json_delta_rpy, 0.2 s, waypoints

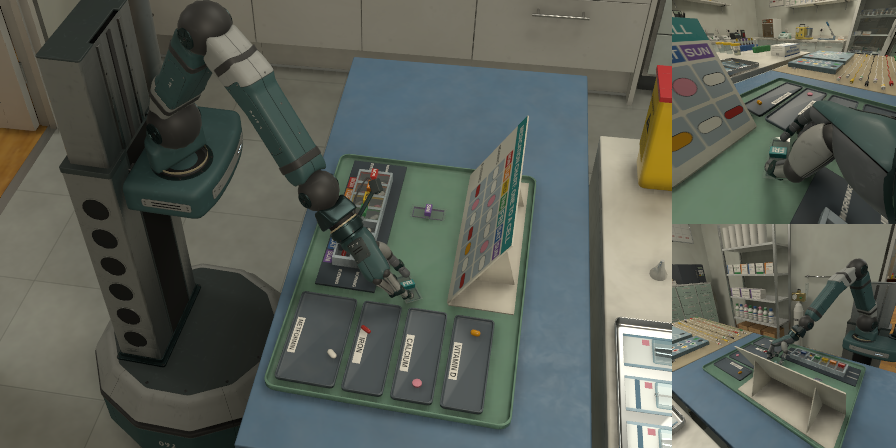R 611 -280 24, 62 21 -76, 32 -95 0, 22, tips 16 21 124, 15 74 124, 6 43 73. Base. Camera 780 -1377 1275, -19 69 -70, 97 23 -3

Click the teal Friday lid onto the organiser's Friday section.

{"arm": {"position": {"x": 0.1, "y": -0.5, "z": -0.6}, "rotation": {"roll": 0.0, "pitch": -0.1, "yaw": 0.1}, "grip": 0.10, "thumb": {"thumb_x": -0.3, "thumb_y": 9.4, "thumb_z": -0.8}, "index": {"index_x": 0.5, "index_y": -6.9, "index_z": -0.2}, "middle": {"middle_x": 0.0, "middle_y": 0.0, "middle_z": -3.1}}, "base": {"forward": -0.1, "left": 0.0, "turn_left": 0.0}}
